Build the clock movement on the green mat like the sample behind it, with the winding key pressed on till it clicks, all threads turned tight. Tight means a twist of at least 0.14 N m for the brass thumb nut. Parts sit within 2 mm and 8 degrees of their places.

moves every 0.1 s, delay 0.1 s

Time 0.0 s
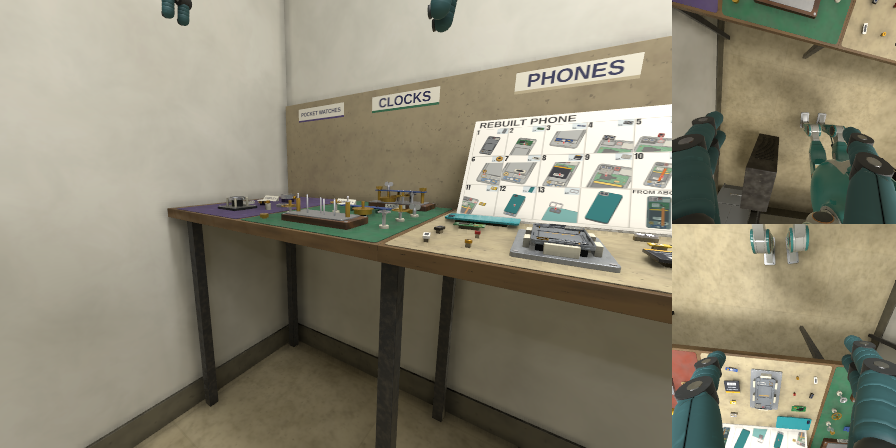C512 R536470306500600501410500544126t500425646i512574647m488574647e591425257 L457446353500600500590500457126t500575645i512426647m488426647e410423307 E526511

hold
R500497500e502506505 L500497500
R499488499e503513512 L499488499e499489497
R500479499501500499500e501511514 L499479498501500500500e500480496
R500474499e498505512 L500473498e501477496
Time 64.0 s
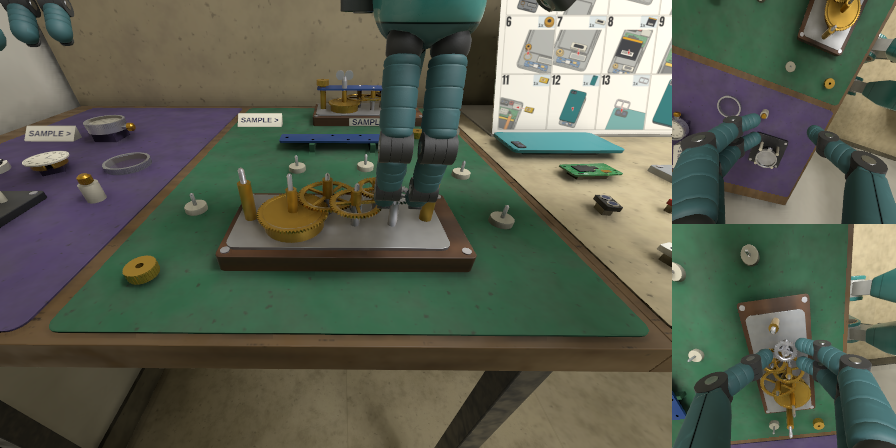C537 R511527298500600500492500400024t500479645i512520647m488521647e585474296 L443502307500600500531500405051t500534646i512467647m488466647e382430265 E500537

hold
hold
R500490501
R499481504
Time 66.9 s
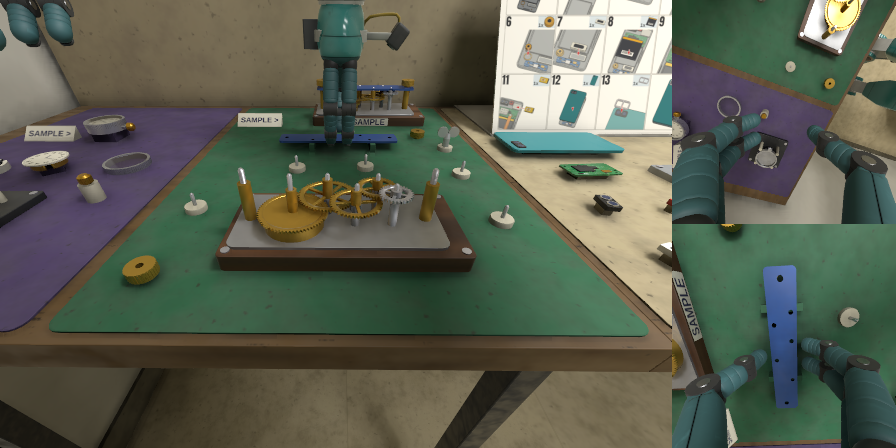C537 R499538353500600500501500400037t500473645i512526646m488527646e552474300 L443502307500600500531500405051t500534646i512467647m488466647e382430265 E500537

Rt500501500i500499500m500500501
Rt500503500i500497500m500497500
Rt500503501i500497501m500496500
Ri500496501m500495500
Rt500504500i500496500m500495500
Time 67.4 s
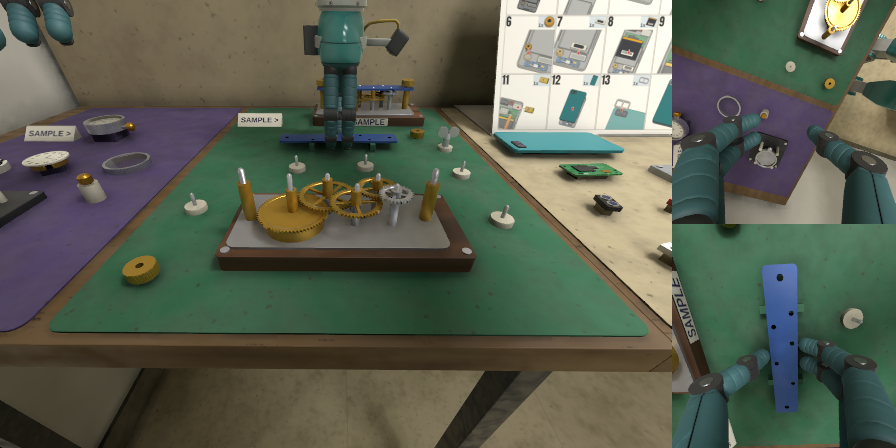C537 R499539353500600500501500400030t500476645i512523646m488524646e552474300 L443502307500600500531500405051t500534646i512467647m488466647e382430265 E500537

Rt500499500i500498500m500496500
Rt500502499i500497499m500499499
Rt500506498i500495498m500497498
Rt500508498m500497499
hold
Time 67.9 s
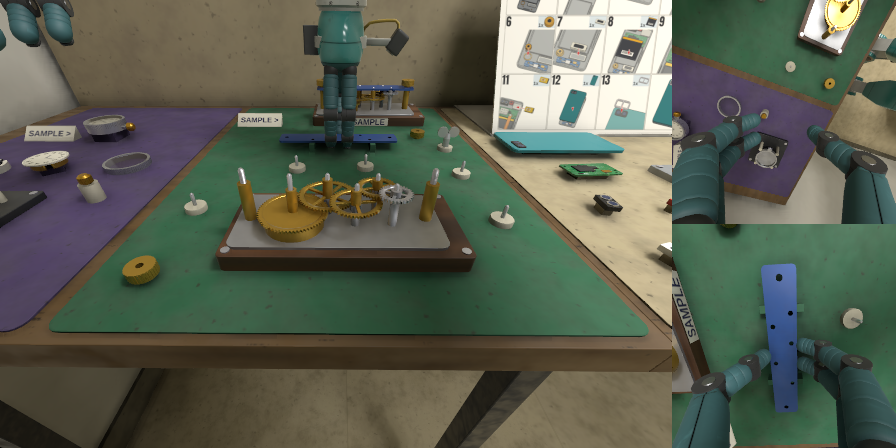C537 R499539353500600500501500400027t500477645i512521646m488521646e552474300 L443502307500600500531500405051t500534646i512467647m488466647e382430265 E500537

hold
R500492500t500505499i500495499m500495499
R500483498
R500474490
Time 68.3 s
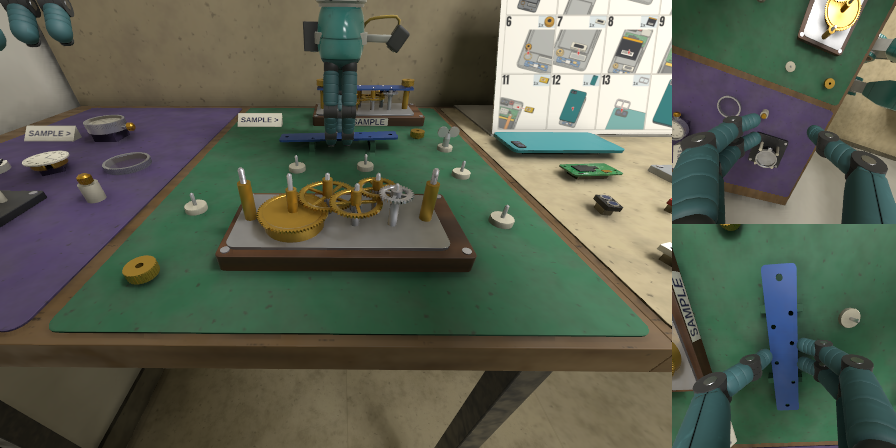C537 R499537353500600500501500400026t500478645i512521646m488522646e552474300 L443502307500600500531500405051t500534646i512467647m488466647e382430265 E500537

R500471479t500507498i500495499
R499475464
R499483451t500504499i500496499m500497499
R500487445t500503500i500496500m500497500
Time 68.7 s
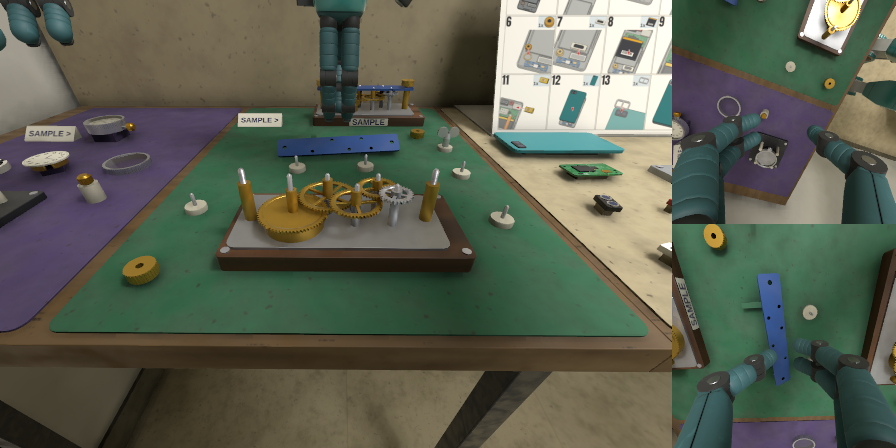C537 R499526342500600501501501400016t500484644i512517646m488517645e560469301 L443502307500600500531500405051t500534646i512467647m488466647e382430265 E500537

R500490455t500501502i500497501m500498501
R500495477t500501502
Rt500502501i500497501m500497501
Rt500504500i500496500m500496500
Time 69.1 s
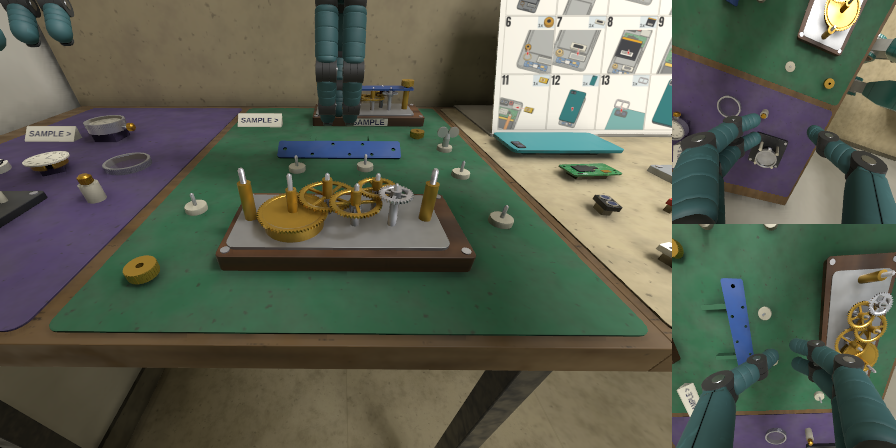C537 R499522327499600501501501400012t500486645i512514646m488515646e569469301 L443502307500600500531500405051t500534646i512467647m488466647e382431265 E500537

R500500500500500500500t500505500i500495500m500496500
Rt500504500i500495500m500495500
Rt500504500i500495500m500496500
R500501503t500492500i500507500m500505500
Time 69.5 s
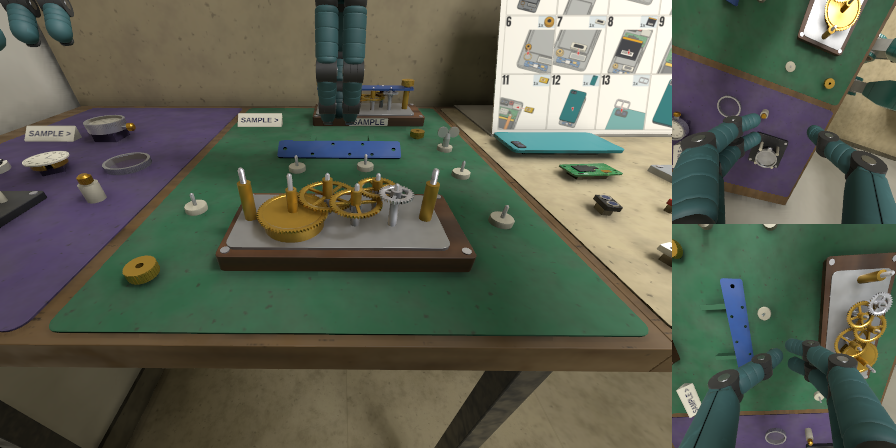C537 R499522327499600501501501400002t500491645i512509647m488511646e569469301 L443502307500600500531500405051t500534646i512467647m488466647e382430265 E500537

R500503511t500485500i500515500m500513500
R500506520
R500510532
R501513538
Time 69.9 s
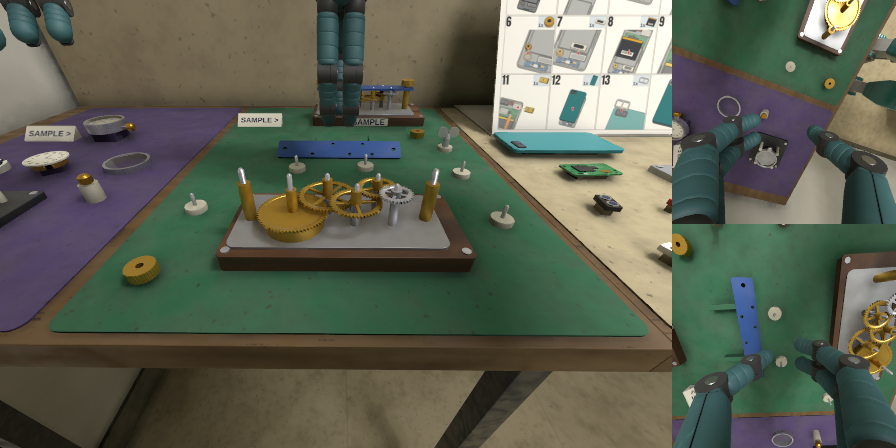C537 R499524333499600500501500400025t500478645i512521647m488521646e568469301 L443502307500600500531500405051t500534646i512467647m488466647e382430265 E500537

R501515533500501500500
R500517523
R500520512
R500521505
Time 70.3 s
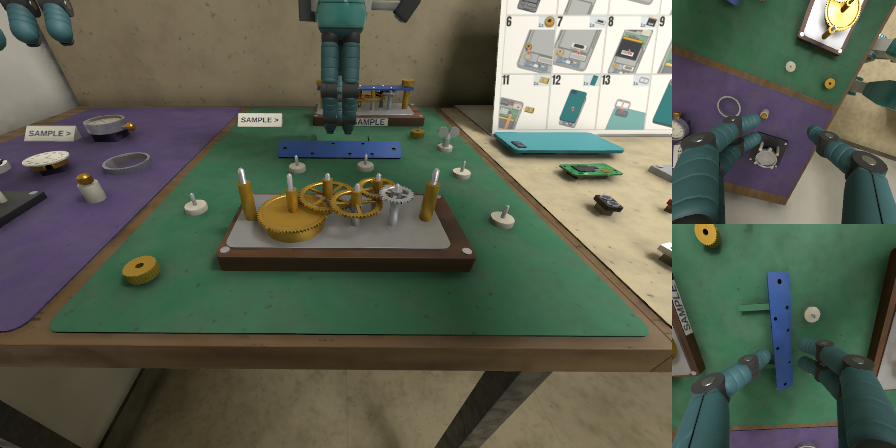C537 R499531345500600500500500400029t500476645i512523647m488523647e560471301 L443502307500600500531500405051t500534646i512467647m488466647e382430265 E500537

R500519501
R500515498
R500508495
R500502493
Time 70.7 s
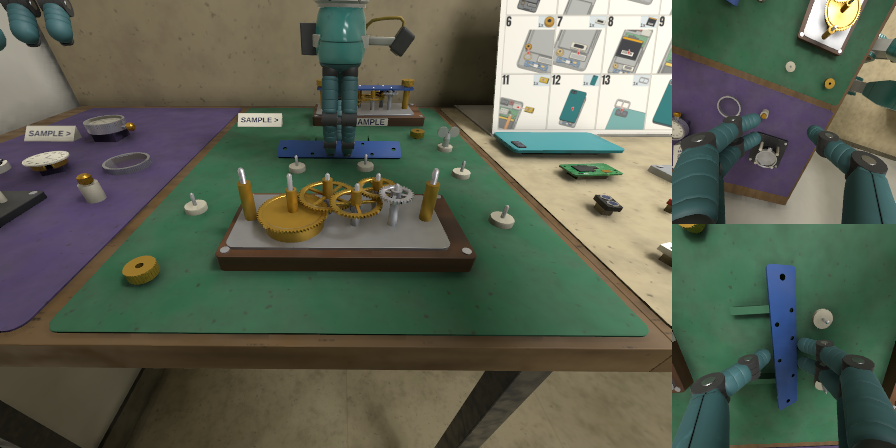C537 R499538345500600500500500400029t500476645i512523647m488523647e559475300 L443502307500600500531500405051t500534646i512467647m488466647e382430265 E500537

R500500492
R500500493
R500500498
R500498503
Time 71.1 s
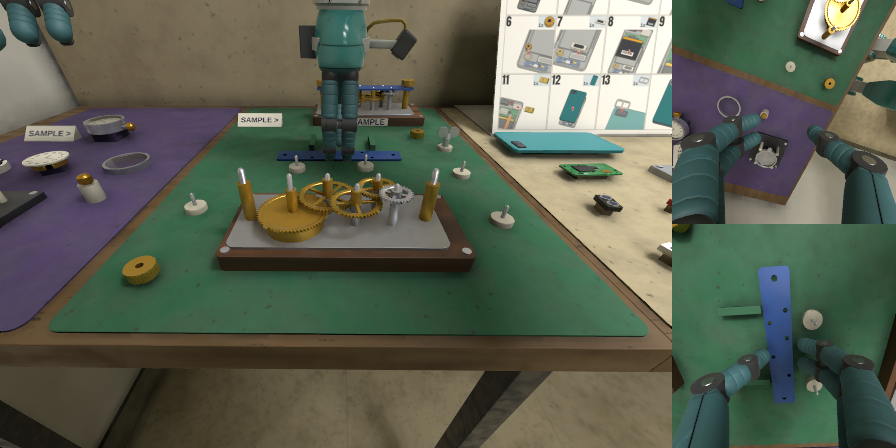C537 R499538342500600500500500400030t500476645i512523647m488523647e561476300 L443502307500600500531500405051t500534646i512467647m488466647e382430265 E500537

R500494503
R500490502
R500487500
R500488499
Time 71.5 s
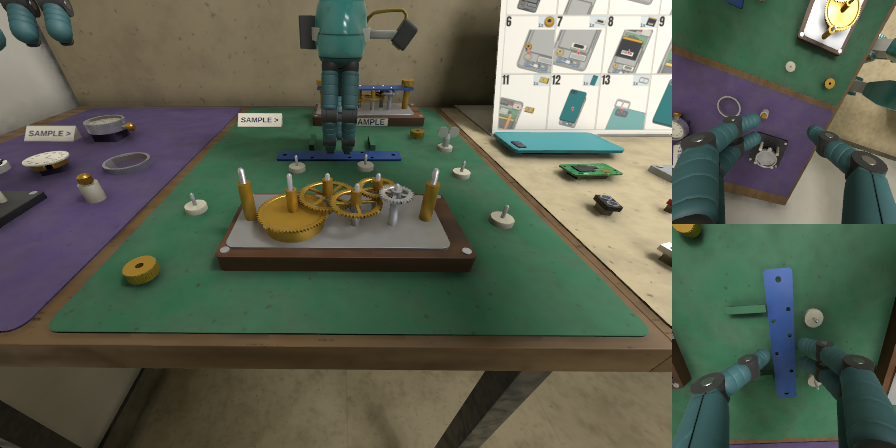C537 R499535343500600500500500400030t500476645i512523647m488523647e561474301 L443502307500600500531500405051t500534646i512467647m488466647e382430265 E500537

R500493499
hold
hold
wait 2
R501503501500499499500i500499500
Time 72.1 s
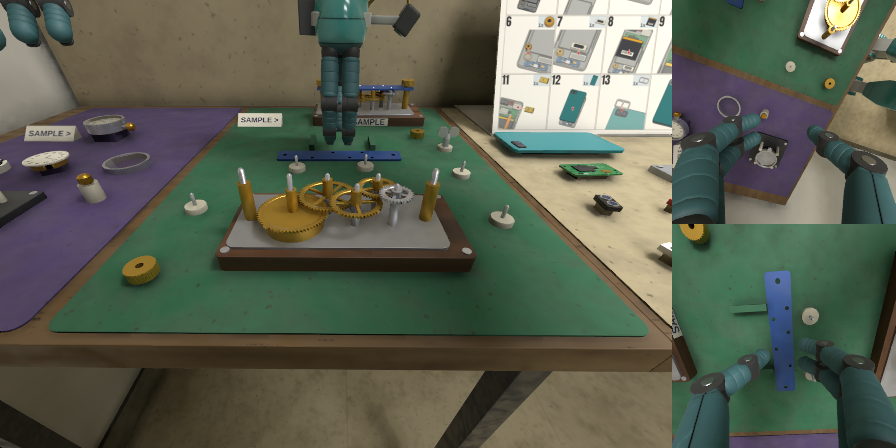C537 R499533343500600500500500400030t500476645i512523647m488523647e561473301 L443502307500600500531500405051t500534646i512467647m488466647e382430265 E500537

R501507501500498499500t500504499i500497499m500497499
R501510501t500503500i500497500m500497500
R500511500t500502500m500498500
R500509500
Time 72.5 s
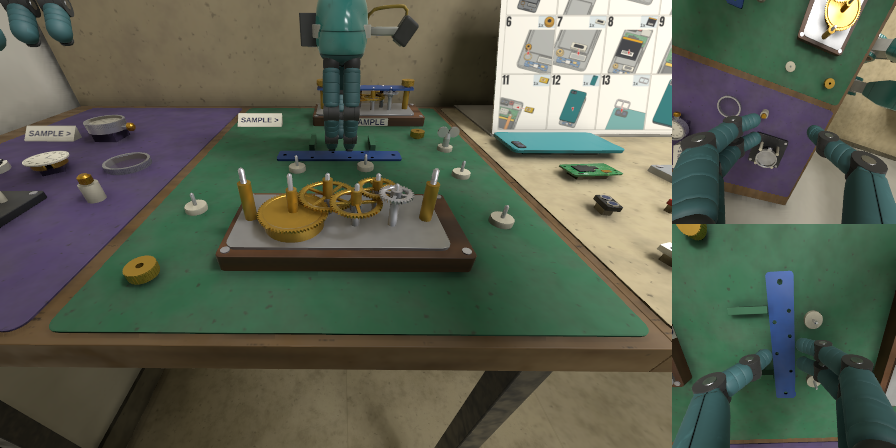C537 R499536344501600500501500400025t500479645i512521646m488521646e561474301 L443502307500600500531500405051t500534646i512467647m488466647e382430265 E500537

R500507500t500502500i500498500m500498500
R500504500t500500501i500499500m500499500
Ri500501500
Rt500499500i500501500
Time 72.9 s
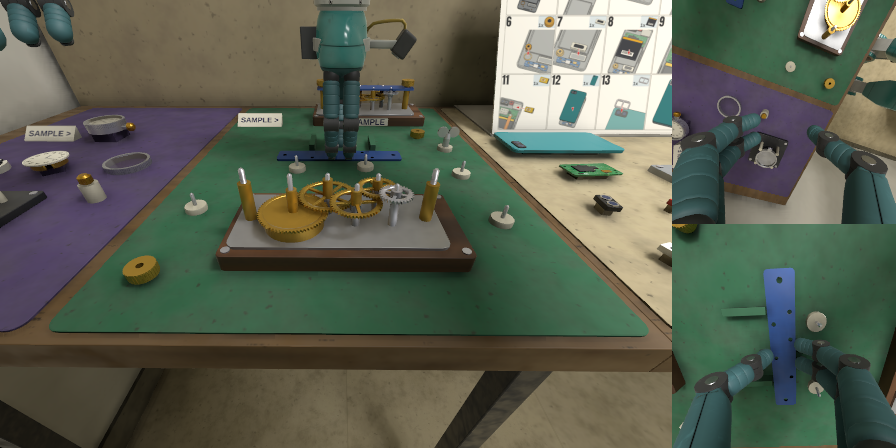C537 R499538343500600500502500400024t500479646i512520647m488519646e560475300 L443502307500600500531500405051t500534646i512467647m488466647e382430265 E500537

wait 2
R500501500
R500502500
R500503500
R500503500
R500503500
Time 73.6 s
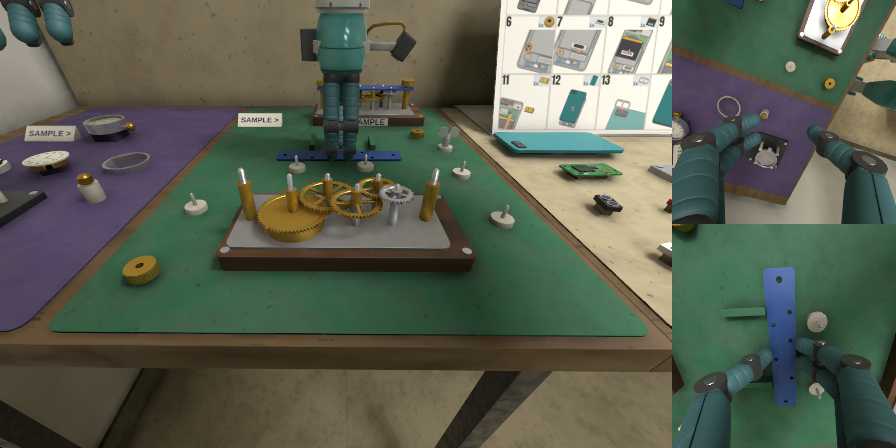C537 R499539343500600500502500400024t500479645i512520647m488519646e560476300 L443502307500600500531500405051t500534646i512467647m488466647e382430265 E500537

R500503500
R500500500
hold
hold
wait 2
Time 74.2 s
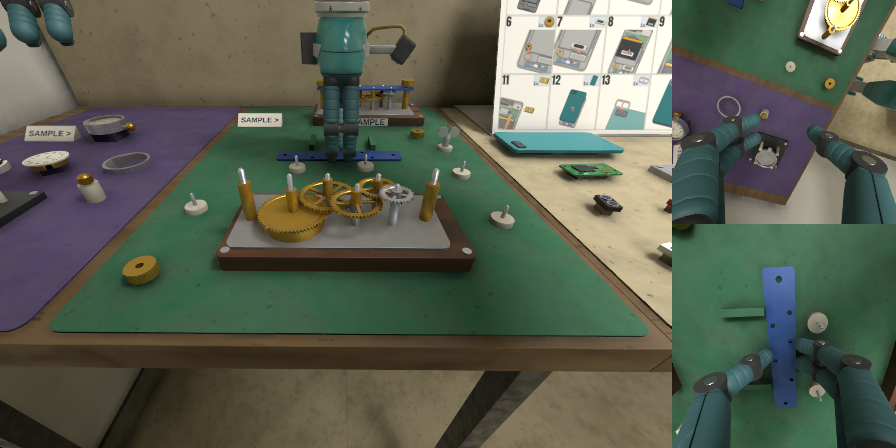C537 R499540343500600500502500400024t500479645i512520647m488519646e560476300 L443502307500600500531500405051t500534646i512467647m488466647e382430265 E500537

hold
Ri500499500
Rt500505500i500495500m500496500
hold
Ri500495500m500496500
Rt500505500i500501500m500496500
Rt500505500i500501500m500496500
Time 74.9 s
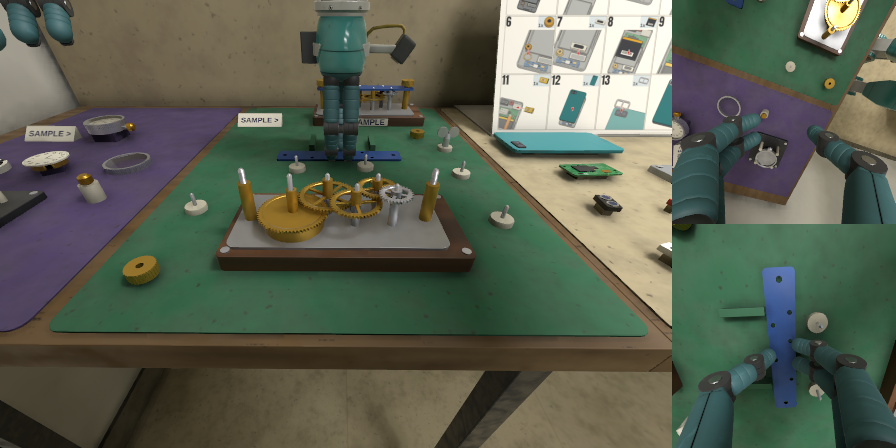C537 R499540343500600500502500400016t500483645i512516647m488516646e560476300 L443502307500600500531500405051t500534646i512467647m488466647e382430265 E500537

Rt500505500m500495500
Rt500505500m500500501
Rt500503499i500497499m500498499
Rt500505497i500495498m500496498
R500501499m500495498
hold
